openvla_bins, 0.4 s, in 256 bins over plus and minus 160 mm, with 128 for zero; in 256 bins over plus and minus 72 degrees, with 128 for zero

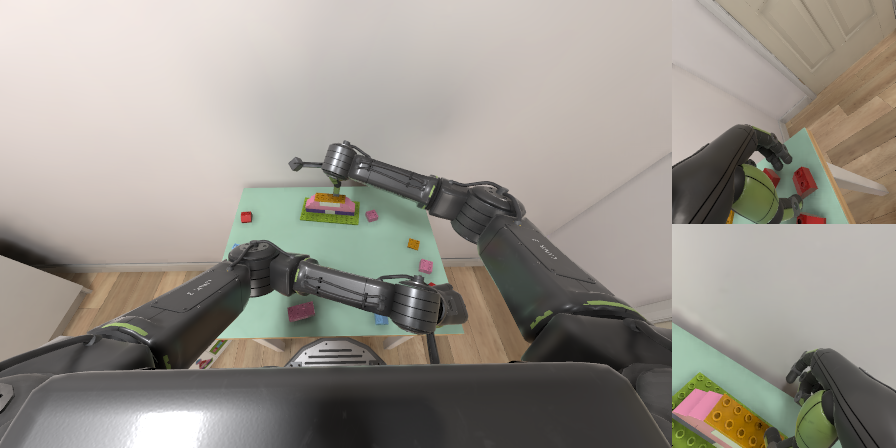R 1 -125 697, 2 50 87, 4 -87 49, 38, tips 16 10 115, 15 83 116, 6 43 74, -10 41 66, -22 40 59. L 220 211 515, -2 43 90, -99 9 -7, 37, tips 15 -21 125, 24 -73 125, 6 -73 125, -10 -40 66, -21 -39 59. Base. Head -1 55. Camera 1346, 0 -57 -82

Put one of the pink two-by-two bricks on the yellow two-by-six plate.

203 169 120 121 113 103 91 128 129 129 128 126 128 128 128 128 128 127 128 128 128 128 129 129 128 128 128 128 100 128 128 128 128 128 128 128 128 128 128 128 128 128 128 128 128 128 128 128 128
